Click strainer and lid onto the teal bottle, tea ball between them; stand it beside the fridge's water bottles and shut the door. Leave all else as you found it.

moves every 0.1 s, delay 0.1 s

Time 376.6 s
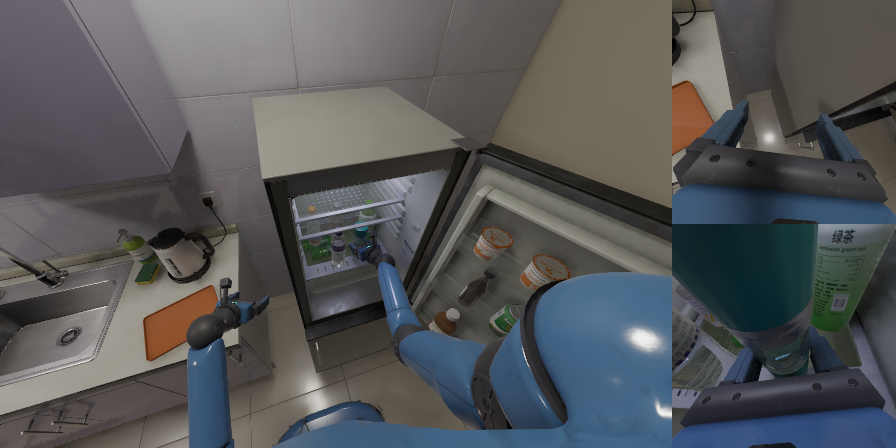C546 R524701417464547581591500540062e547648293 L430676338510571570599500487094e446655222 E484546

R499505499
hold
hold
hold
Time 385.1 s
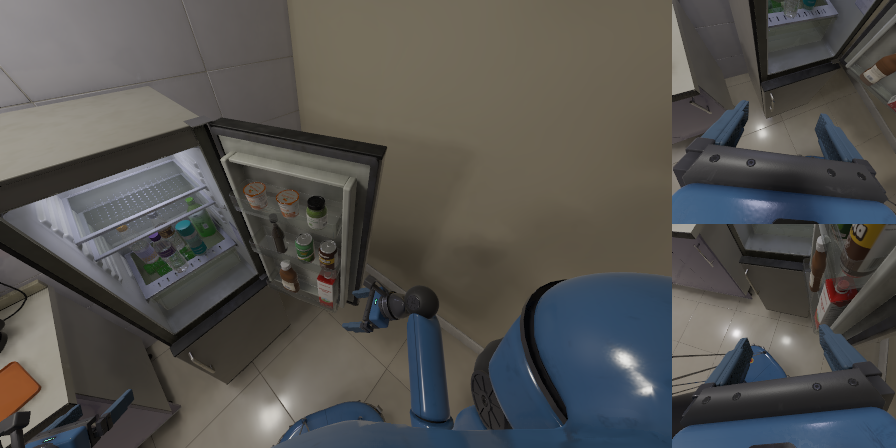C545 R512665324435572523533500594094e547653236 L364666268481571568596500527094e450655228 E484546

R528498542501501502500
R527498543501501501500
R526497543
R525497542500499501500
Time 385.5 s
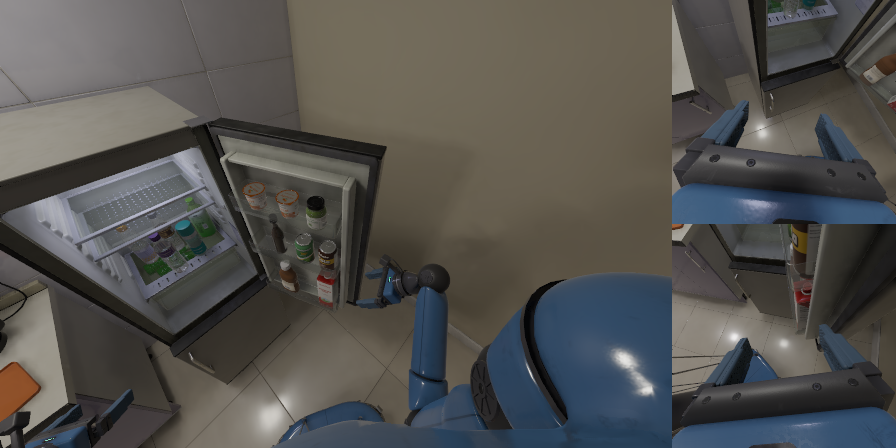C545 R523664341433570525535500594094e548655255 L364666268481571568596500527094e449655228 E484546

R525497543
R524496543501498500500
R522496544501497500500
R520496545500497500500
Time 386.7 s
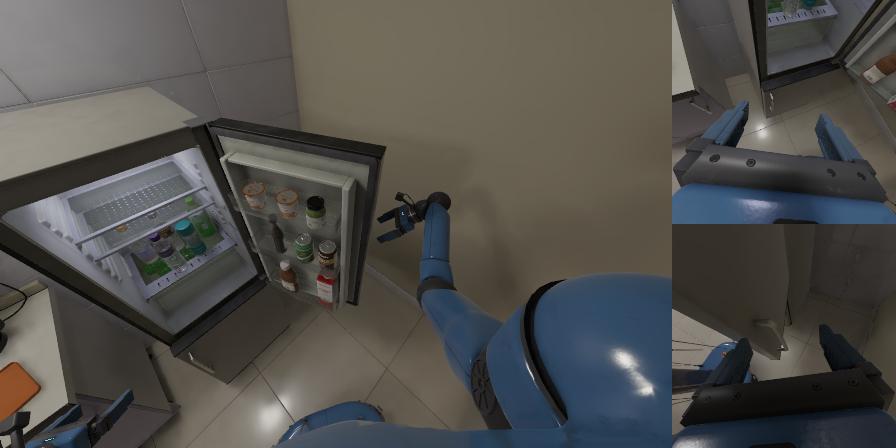C545 R540658400426567508511501599094e564630319 L364666268481571568596500527094e449655228 E484546

R464493512501490501500
R473495505501494500500
R486498501500497500500
hold
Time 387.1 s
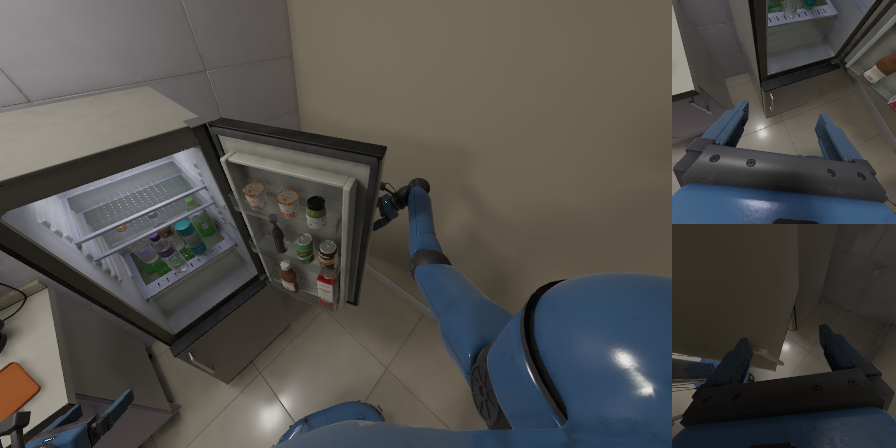C545 R527655407425566497497500600094e559619329 L364666268481571568596500527094e450655228 E484546

hold
hold
hold
hold
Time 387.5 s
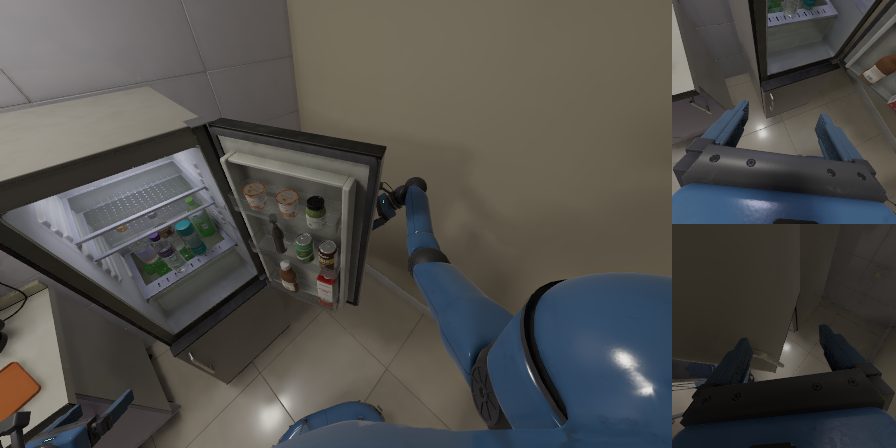C545 R525655407425566497496500600094e558618330 L364666268481571568596500527094e449655228 E484546

R496499490
R491499480
R485500472
R480500468
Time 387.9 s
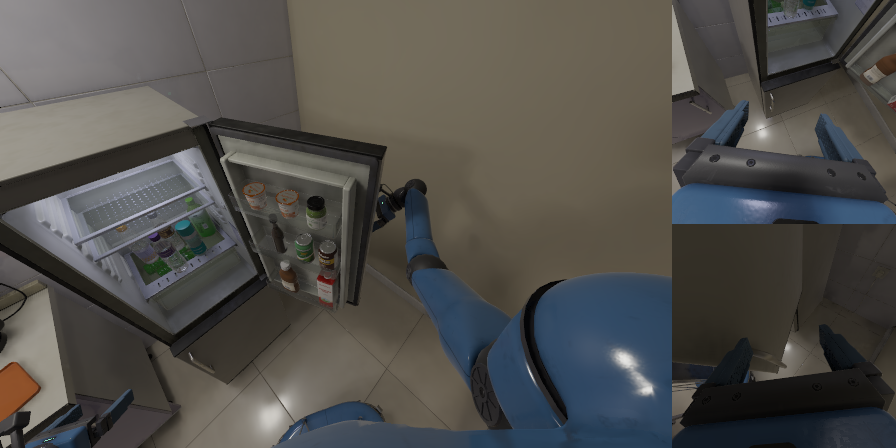C545 R524655403425566497496500600094e557623326 L364666268481571568596500527094e449655228 E484546

R473500465500500500500
R464500461
R463499460
R464498462
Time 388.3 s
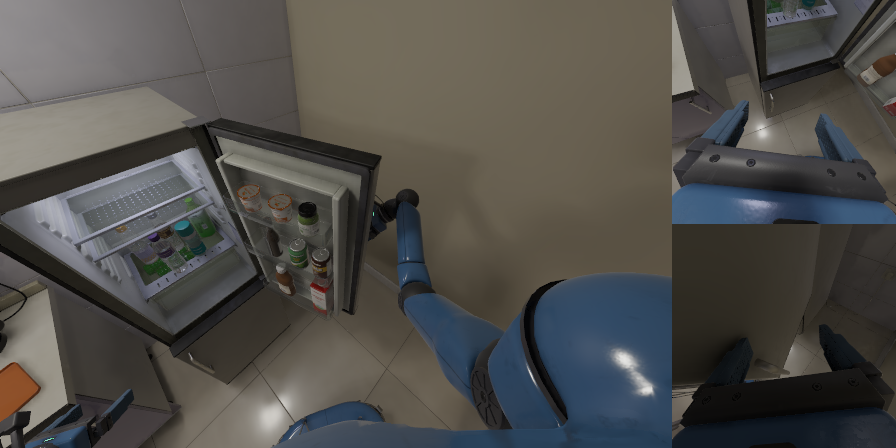C545 R512655388425567497496500600094e551636312 L364666268481571568596500527094e448655228 E484546

R465498464500500500500
R467498466
R467498467500499500500
R467498468
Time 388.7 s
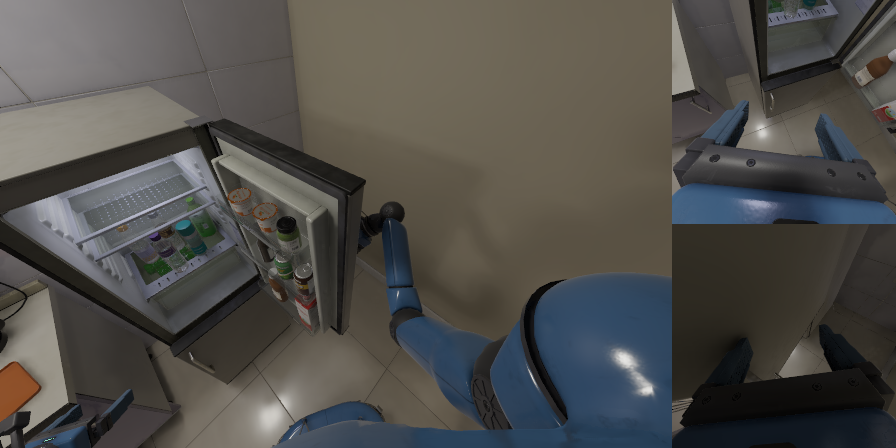C545 R497654372426567498496500600094e546645300 L364666268481571568596500527094e449655228 E484546

R466497469
R464497471499499500500
R464497472
R464497472500499500500
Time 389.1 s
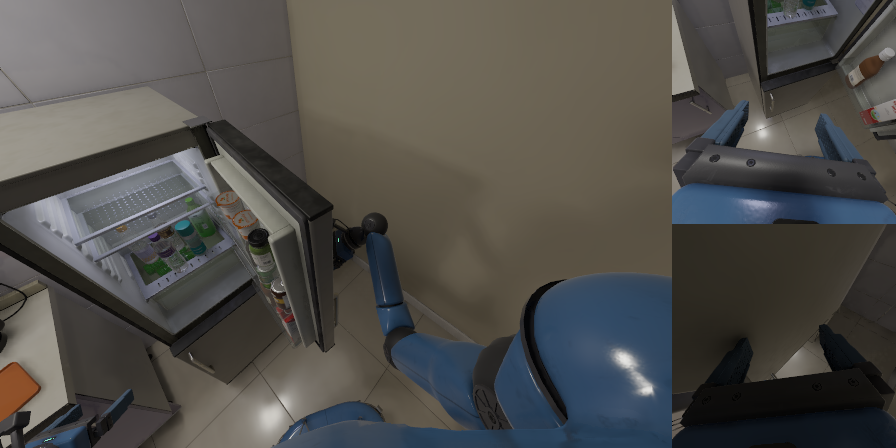C545 R482653358426567496495500600094e540649290 L364666268481571568596500527094e449655228 E484546

R464496474500499500500
R464496475500499500500
R464496476500499500500
R463495477500498500500
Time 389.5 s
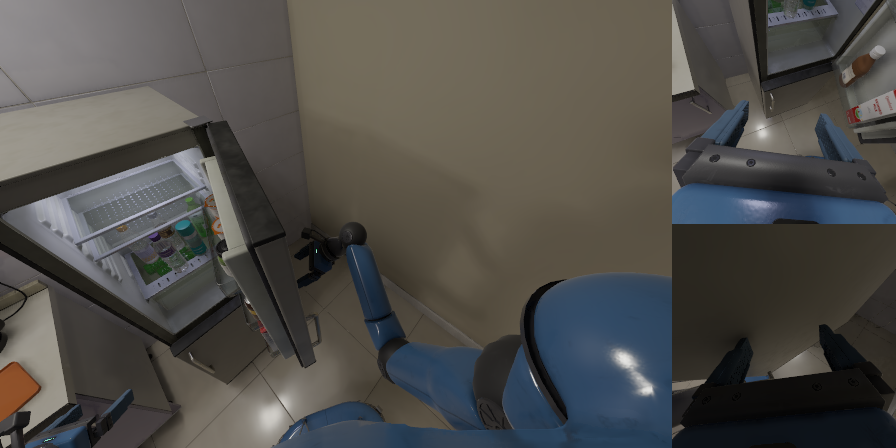C545 R466652347427568495494500600094e537650285 L364666268481571568596500527094e449655228 E484546

R462495479
R461495481
R461495482500499500500
R461495483
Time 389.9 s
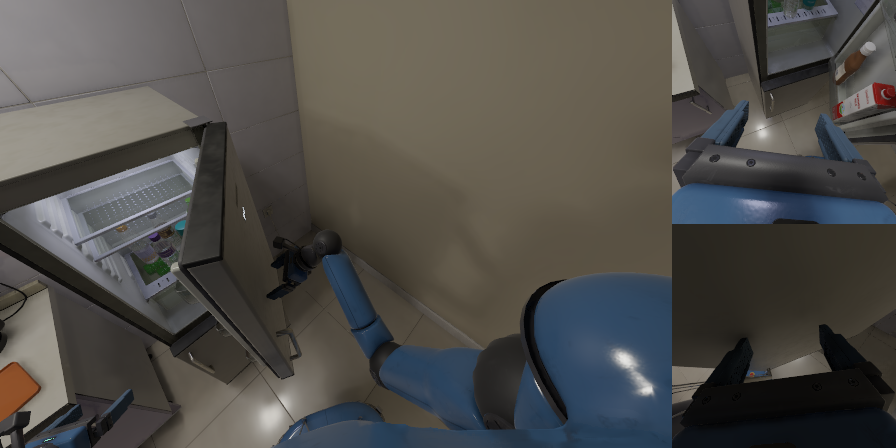C545 R449650337427568494492500600094e531650283 L364666268481571568596500527094e449655228 E484546

R460495485500499501500
R459495487
R459494487
R458492488500499501500
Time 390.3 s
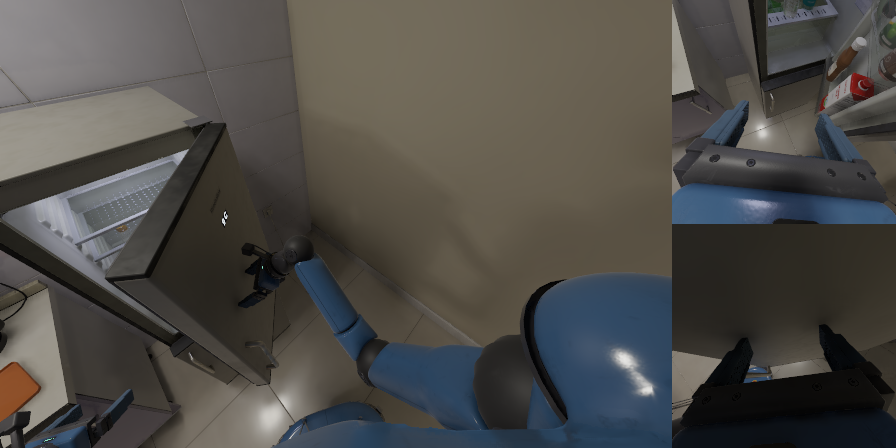C545 R432648331427568493490500600094e522647284 L364666268481571568596500527094e449655228 E484546

R457491490
R457491491500499501500
R459493494
R460493497500500501500
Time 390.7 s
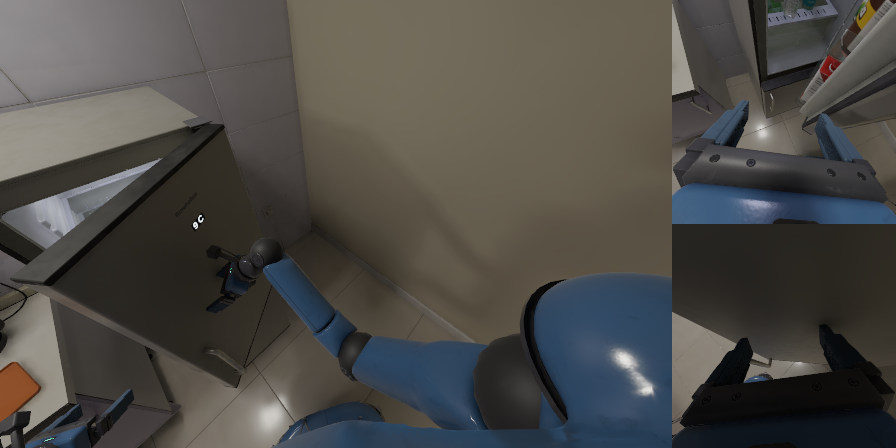C545 R413645326426567492489500599094e512642286 L364666268481571568596500527094e449655228 E484546

R463494500500501501500
R465493501500501502500
R467494504
R469495505500501501500
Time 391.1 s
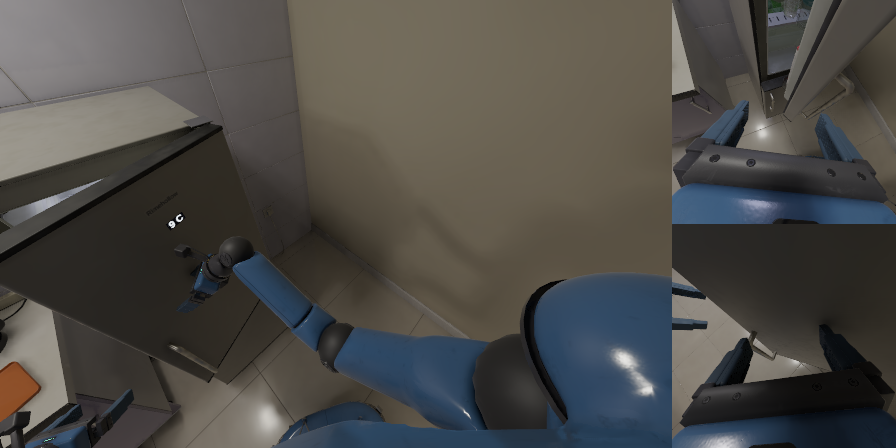C545 R396642326425565492489500599094e501635289 L364666268481571568596500527094e449655228 E484546

R472494506500501502500
R474495507500501502500
R476496508
R478495508500501501500
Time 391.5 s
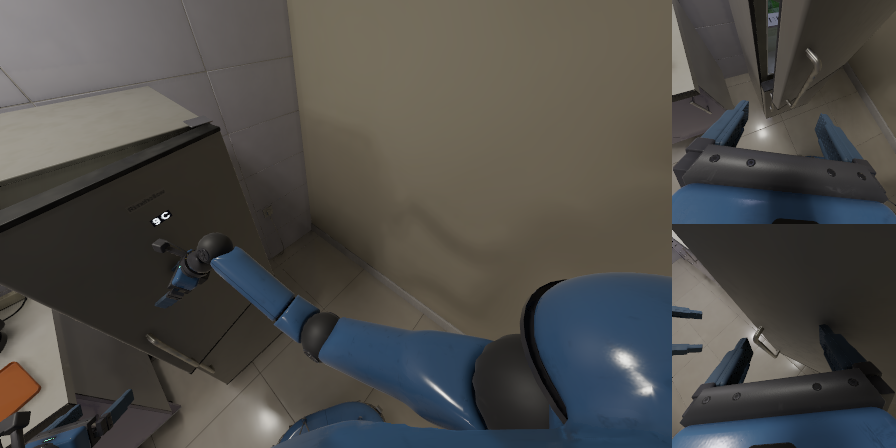C545 R383640328423564492491500600094e492627292 L364666268481571568596500527094e449655228 E484546

R481496508500502501500
R484496508
R486497507500501501500
R488497507500501502500
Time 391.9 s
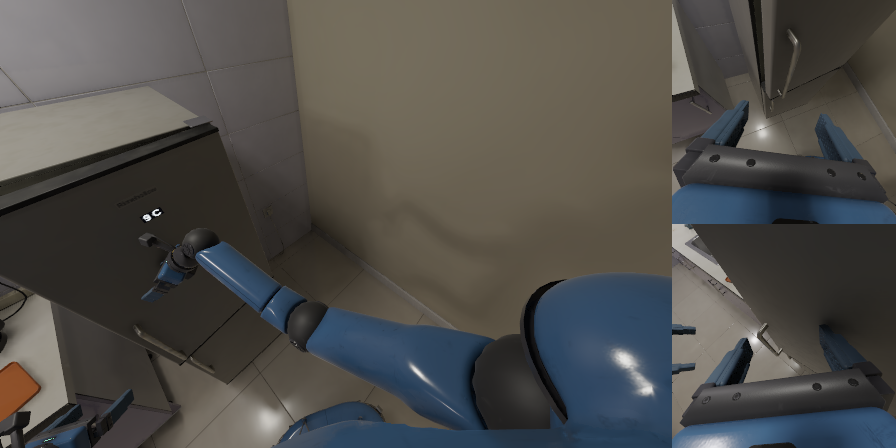C545 R374639332423563494492500600094e486619295 L364666268481571568596500527094e449655228 E484546

R490497506
R491498506500501501500
R491498505
R492497505
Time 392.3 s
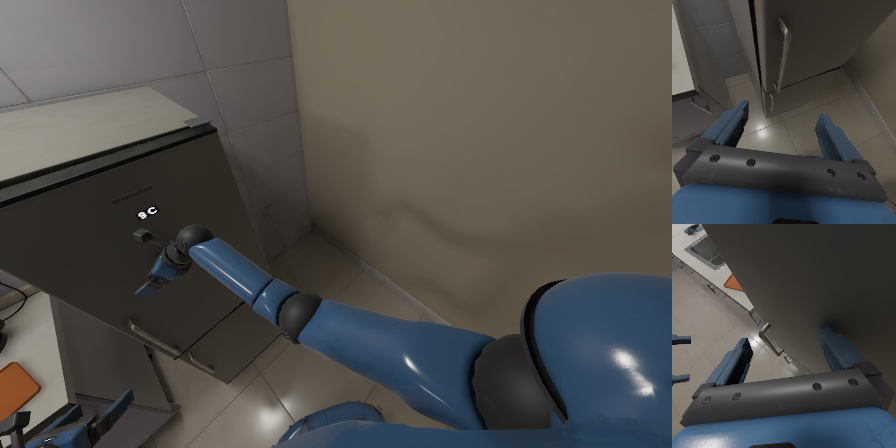C545 R369638335421561495493501600094e483614297 L364666268481571568596500527094e449655228 E484546

R494498504501501500500
R495498504501501501500
R497500502
hold
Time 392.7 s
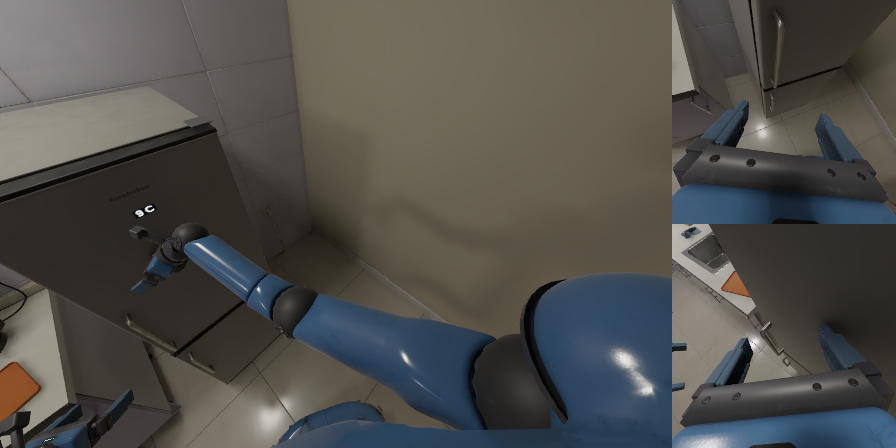C545 R366637337421561496494500600094e481610298 L364666268481571568596500527094e449655228 E484546

hold
hold
hold
hold
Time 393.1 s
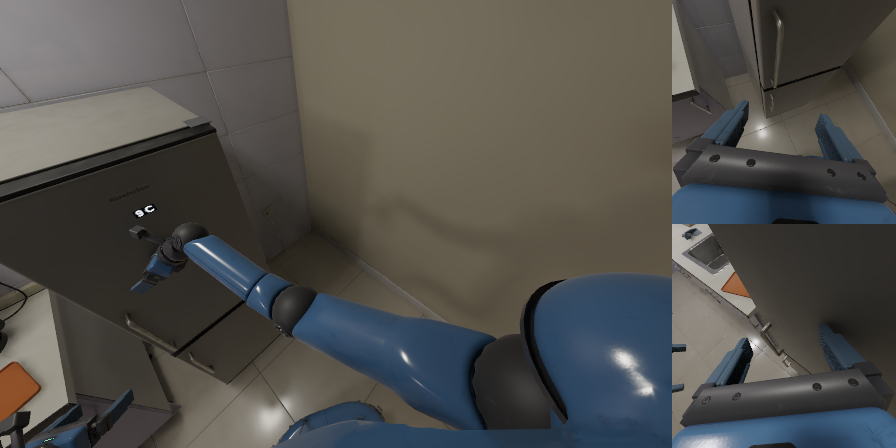C545 R366637337421561496495500600094e480609298 L364666268481571568596500527094e449655228 E484546

R499499501500500500500
R501499500
R508500497
R519501492
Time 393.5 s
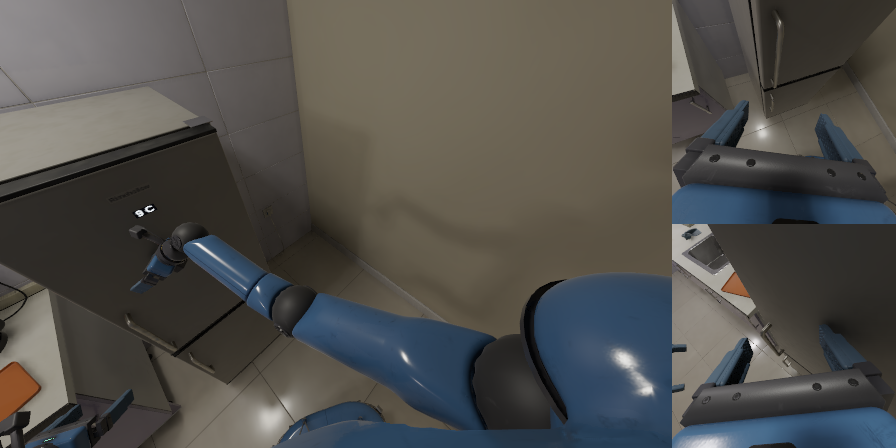C545 R366637337421561496495500600094e480610298 L364666268481571568596500527094e449655228 E484546

R530500486
R537499483
R540499482
R537500483
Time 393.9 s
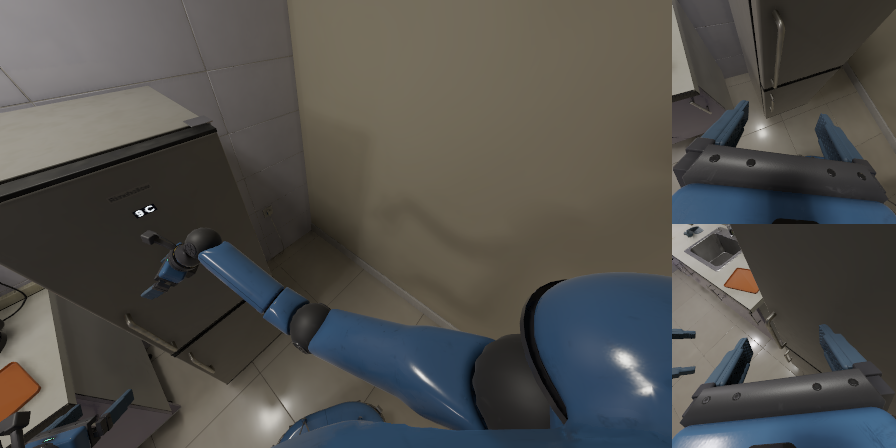C545 R378637332421561496495500600094e490624293 L364666268481571568596500527094e449655228 E484546

R528501487
R518501492
R509500496
R502500499
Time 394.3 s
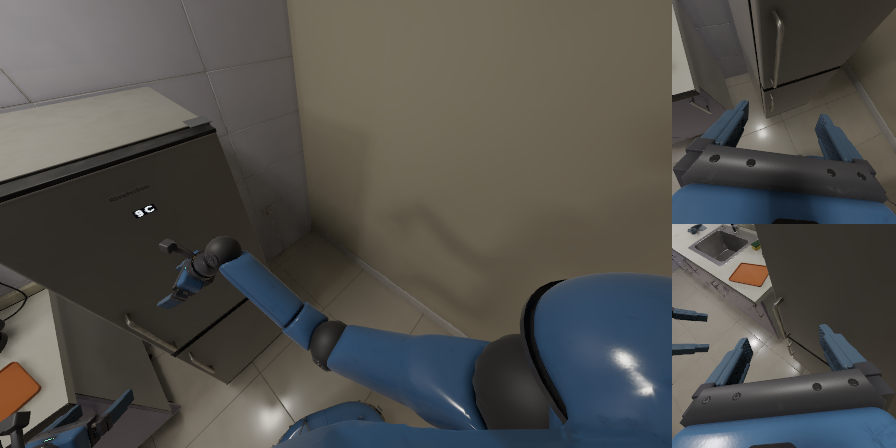C545 R390637326421561496495500600094e498634289 L364666268481571568596500527094e449655228 E484546

hold
hold
hold
hold
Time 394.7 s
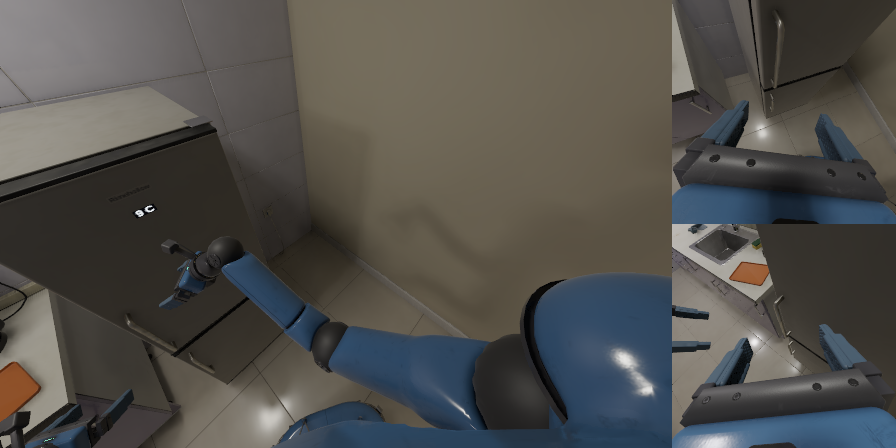C545 R391637326421561496495500600094e499634289 L364666268481571568596500527094e449655228 E484546

R501500500
R501500500
hold
hold
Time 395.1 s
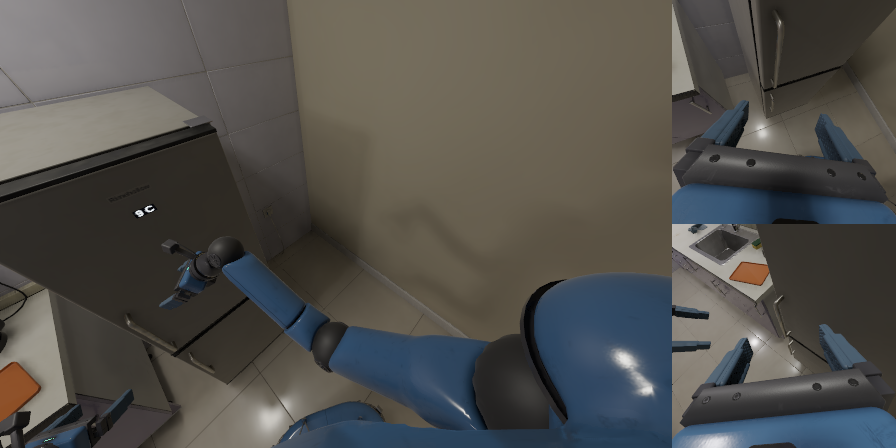C545 R391637326421561496495500600094e499634289 L364666268481571568596500527094e449655228 E484546

hold
hold
hold
hold
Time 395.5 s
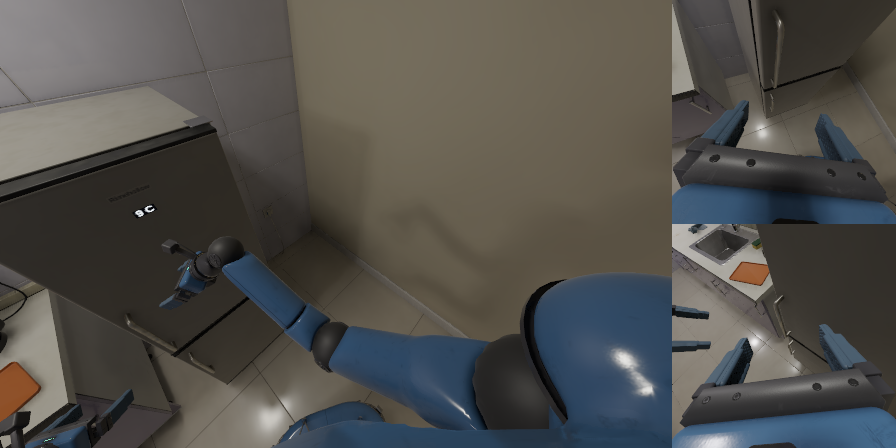C545 R391637326421561496495500600094e499634289 L364666268481571568596500527094e449655228 E484546

done
